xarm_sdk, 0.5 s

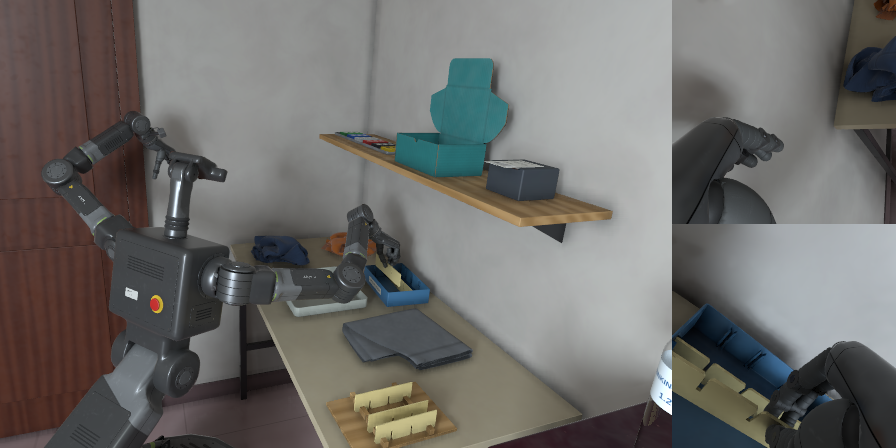R 693 -384 909, 3 -9 -100, 72 -68 9, 0, tips 15 39 124, 24 53 126, 7 53 125, -10 42 56, -22 42 51. L 409 420 1163, 0 0 -100, -100 0 0, 96, tips 15 12 123, 21 -106 124, 4 -106 125, -13 -107 122, -28 -104 102. Base. Camera -795 -1004 1566, 83 47 -31, 51 -86 5
right.set_servo_cartesian([692.8, -383.5, 908.7, 175.1, 2.8, 46.4])
right.set_gripper_position(0)
right.move_thumb(14.8, 39.5, 124.2)
right.move_index(24.0, 53.3, 125.6)
right.move_middle(6.7, 53.4, 125.1)
right.move_ring(-10.0, 42.1, 56.1)
right.move_little(-22.0, 41.6, 50.8)
left.set_servo_cartesian([409.2, 419.6, 1162.7, -179.8, -0.2, -90.1])
left.set_gripper_position(850)
left.move_thumb(15.0, 12.0, 123.1)
left.move_index(21.1, -105.7, 124.2)
left.move_middle(4.0, -106.2, 125.3)
left.move_ring(-12.6, -106.9, 121.5)
left.move_little(-28.2, -104.4, 102.2)
base.move(0.0, 0.0, 0.0)

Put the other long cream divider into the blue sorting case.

right.set_servo_cartesian([695.7, -383.1, 895.4, 174.5, 2.0, 46.8])
right.set_gripper_position(3)
right.move_thumb(15.8, 48.2, 121.2)
right.move_index(22.7, 49.5, 123.8)
right.move_middle(6.0, 49.7, 123.1)
right.move_ring(-10.4, 41.6, 56.7)
right.move_little(-21.6, 41.6, 50.7)
left.set_servo_cartesian([409.3, 419.7, 1162.6, -179.9, -0.2, -90.1])
base.move(-0.1, -0.2, 0.0)
